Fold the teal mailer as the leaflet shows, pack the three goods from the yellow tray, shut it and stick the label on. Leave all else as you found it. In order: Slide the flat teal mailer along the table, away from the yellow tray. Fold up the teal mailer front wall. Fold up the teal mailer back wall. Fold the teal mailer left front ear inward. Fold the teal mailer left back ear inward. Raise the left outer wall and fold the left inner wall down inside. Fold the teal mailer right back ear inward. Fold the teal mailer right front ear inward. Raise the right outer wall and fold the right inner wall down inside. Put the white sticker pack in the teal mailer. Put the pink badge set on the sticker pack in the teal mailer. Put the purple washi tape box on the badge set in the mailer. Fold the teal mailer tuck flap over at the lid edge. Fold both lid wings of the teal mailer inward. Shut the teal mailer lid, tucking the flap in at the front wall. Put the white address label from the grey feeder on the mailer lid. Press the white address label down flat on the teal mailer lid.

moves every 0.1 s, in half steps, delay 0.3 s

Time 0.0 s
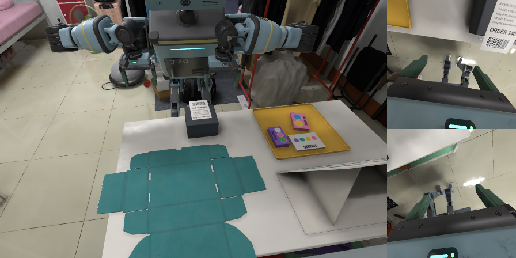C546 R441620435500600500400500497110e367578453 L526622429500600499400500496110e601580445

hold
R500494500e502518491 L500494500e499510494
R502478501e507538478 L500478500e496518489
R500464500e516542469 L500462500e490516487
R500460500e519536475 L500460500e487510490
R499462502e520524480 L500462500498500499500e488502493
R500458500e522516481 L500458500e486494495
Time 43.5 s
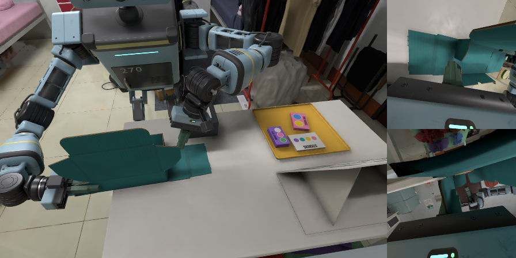C546 R425635325596522515485496599003e347623390 L489625352462590479410459489000e562579420

hold
hold
hold
L501502498
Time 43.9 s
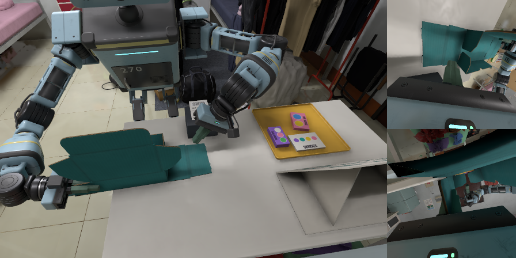C546 R425635325596522515485496599003e348623390 L498624357447584492416446489000e568583427

L501504498501500498500
hold
hold
hold
R497498498502500497500 L549520505498500519500
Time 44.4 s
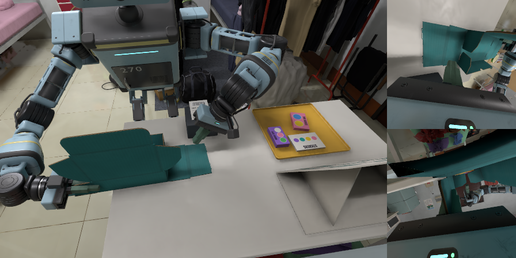C546 R425635325596522515485496599003e348623390 L498625357448585493416447489000e568583426

R497494498506500492500 L594540509496500532500
R500488497508500489500 L593556510495498529500
R500486497508500489500 L555560507497498520500
R496492495507500490500 L519562502
R498494496503500492500 L494556498e497518498
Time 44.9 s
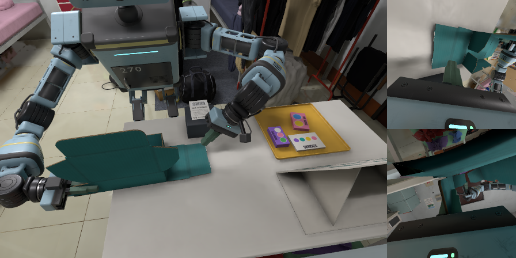C546 R425635325597519516485493599003e348623390 L508629358438578492423438489000e572588433

R498496499501500496500 L466536495500500500500e491510483
L448512493e489504479
L458494496499500502500e492498484
R500500500 L480478497499500504500
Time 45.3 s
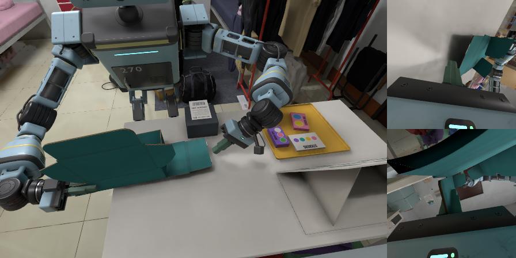C546 R424633324598512517484489598003e350624390 L515642358431572490429431490000e574595437

R503504500500500507500 L484458498500500507500
R506510499502500514500 L478442496498500509520
R506514499501500516500 L472444497499500512500
R503516500501500516500 L470454497498500516540
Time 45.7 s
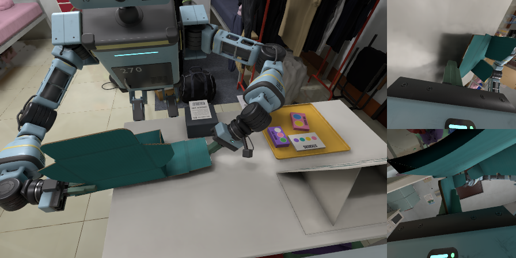C546 R424633324598511517484489598003e350624390 L507642357430571490430429490000e572595434

R501510498500500513500 L465468493497500520540
L459484494497500523540
R500502500498500503500 L446494492496500525535e490522490
L432500491497500528521e485526484
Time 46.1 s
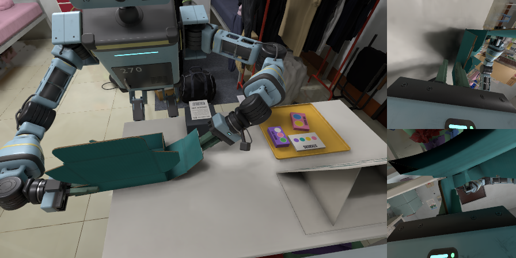C546 R425635324597520517486486598003e350623389 L501630356424564489436423491026e572594434

L422502491497500528500
L420504490497500523495
R500502503492500501500 L427500490498500516500
R501502506486498499500 L439496491499500504500
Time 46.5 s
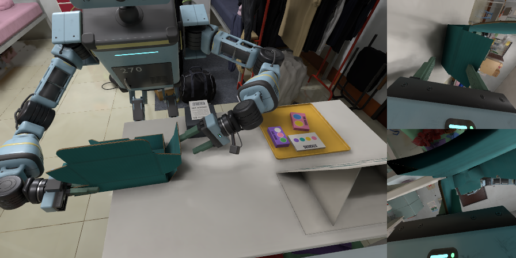C546 R425635324596522517486485598003e350622389 L489628355413549488452413493076e570598431

R501502506483498499500 L454498495503500480500
R501502506484500501500 L465502496507500455497e476422452
R502502504489500502500 L474508498507500435500
R502502501 L482516497509502422494
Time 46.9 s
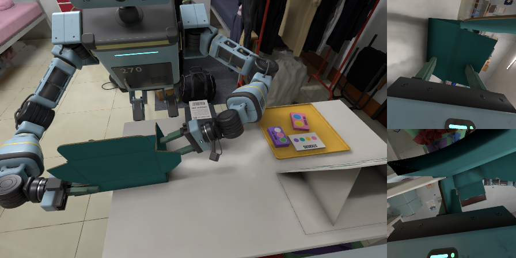C546 R425635324596522516486490598003e349623389 L474628353408538488462408495070e564604425

L491522498510500420500
L497524498511500426495e416412441
L501526498508500436500e418432453
L506528499507500448495e427452464
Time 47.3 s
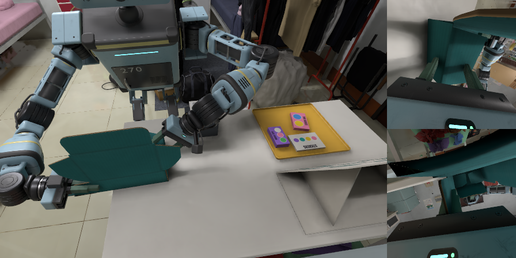C546 R425635325596523515485497599003e348623390 L468629352433573491427432491061e557585414

Re493494500 L507532500506500459500e441474472
L508538499504500468496
L508538499502500474500
L512538501503500477500
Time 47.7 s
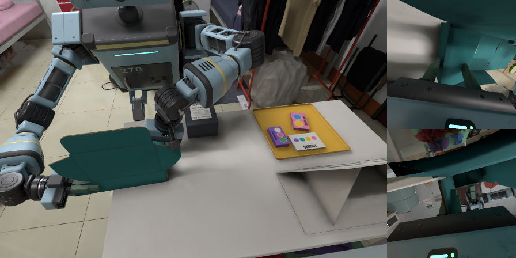C546 R425635325596523515485497599003e347624390 L467634352473596496405473487052e540570404

L512532501503500482500
L514524501504500485476
L519512502502500491500
L522500504500500497466
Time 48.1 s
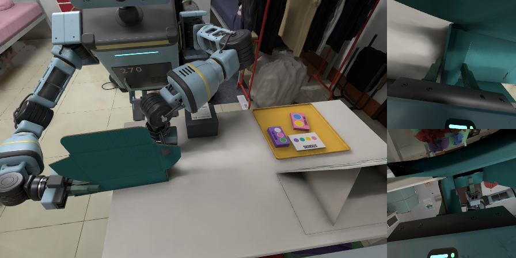C546 R425635325596523515485497599003e347623390 L469641352493600499401493487048e531569400

L516496502
hold
L500496500
hold
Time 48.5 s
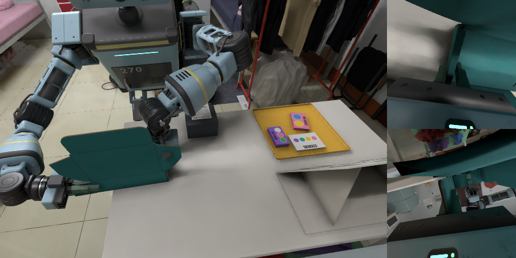C546 R426635325596522515485497599003e347623390 L472644352499600500401499486015e530570399

hold
hold
L502512501
L502526501
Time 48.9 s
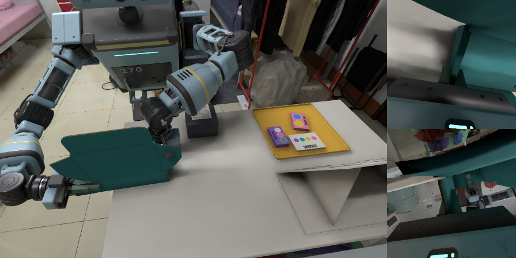C546 R426635325596522515485497599003e347623390 L473644352500600500401500486009e531570399

L502536501
L502544501
Le496514495
L500534503503502500500
hold
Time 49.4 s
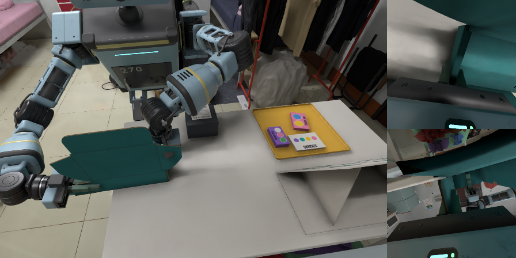C546 R426635326596523515485497599003e347623390 L473645352500600499401500486010e531571399

hold
hold
hold
hold
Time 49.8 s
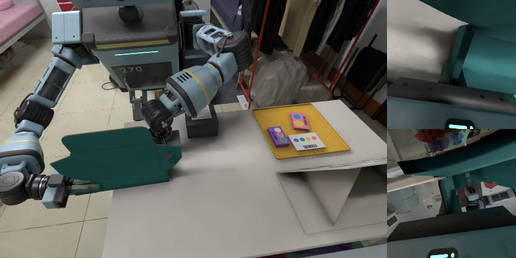C546 R426635326596523515485497599003e347623390 L473646352500600499401500485010e530571399

hold
R498502496499500502522
hold
hold
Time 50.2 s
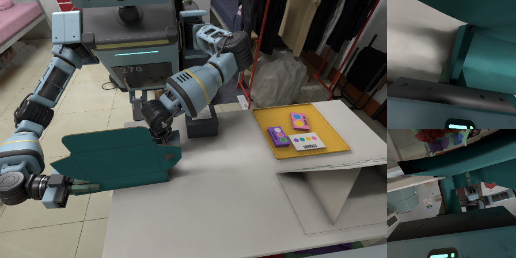C546 R426635326596523515485497599003e347623390 L473646352500600499401500486009e530571399

hold
L500526503
L500522503
R498500496 L500516503
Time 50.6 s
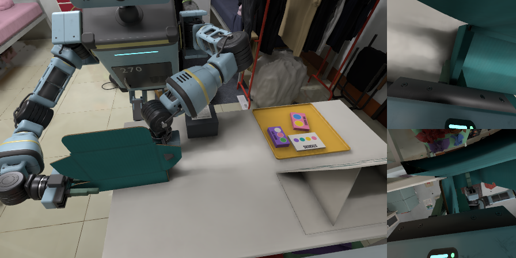C546 R425635326596523515485498599025e347623390 L473646352500600499401500486009e530571399

R475496493 L500512503
R447488490 L502506501
R431484488 L512504504
R433484489 L528504506
R456488495 L547504508
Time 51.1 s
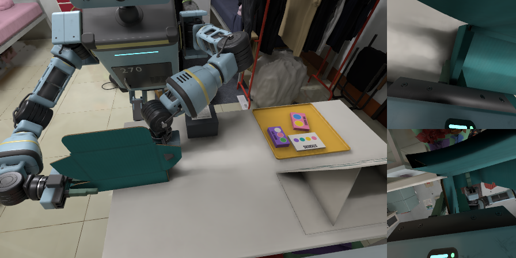C546 R423635325596524515485498599025e346622390 L473646352500600499401500486009e530571399

R484496498 L558504509
R498500499498498499500 L557504508e541498521
R501502498493498500495 L545504507e529496517
R504502495472492497500 L526504505e514498508
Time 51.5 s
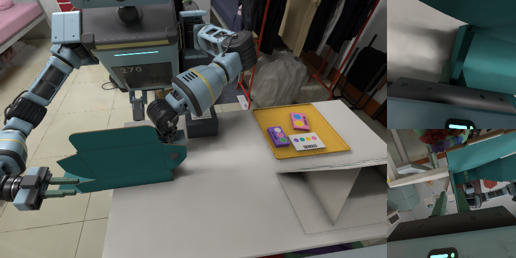C546 R410632323596523514486498599025e342619391 L478646353500600499401500487009e535571401

R503504492450482492492
R504498491440478492500 L504504501
R506502492444480495497
R505504494444482495500
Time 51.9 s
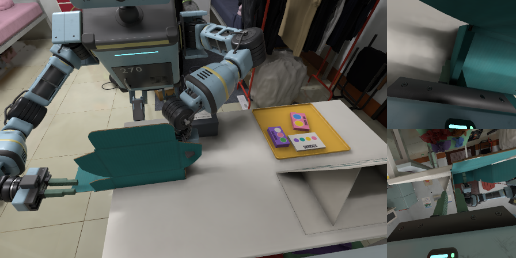C546 R410632323596524515483507598020e343619390 L487646354500600499401500487009e542570405

R505504494445482493487
R505502494445480493500
R506502492442480496500e514484488
R507504490442480496500e510482493
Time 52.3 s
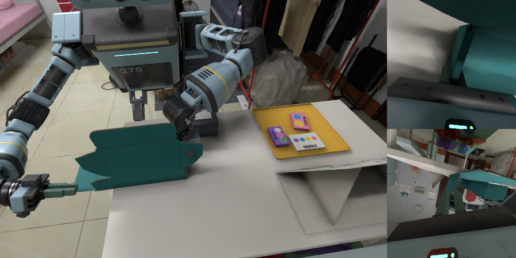C546 R411632321595527518471549582013e348618387 L488646354500600499401500487009e542570405

R504506491441480495500
R510506490435480496500
R516506489428480498500
R525510494441486505500
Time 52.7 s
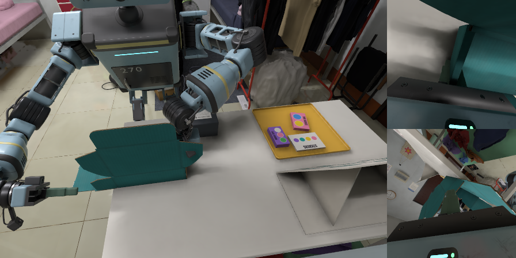C546 R412633319593531519463579549000e351615385 L488646354500600499401500487009e542570405

R536514499462494514500
R548522509479502521500
R558528519487506528500
R539522535490512523500
